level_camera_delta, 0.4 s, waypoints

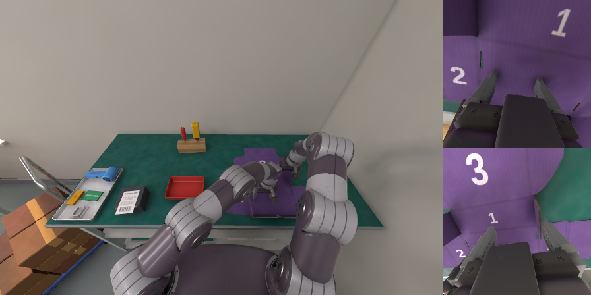R 348 684 489, -5 99 10, 100 5 0, 94. L 221 746 391, 0 100 0, 100 0 -2, 80. Base. Head 1 44. Camera 761, 0 70 72, 100 0 0

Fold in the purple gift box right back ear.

R465505501500498520500 L500512499500500499499 B500500500
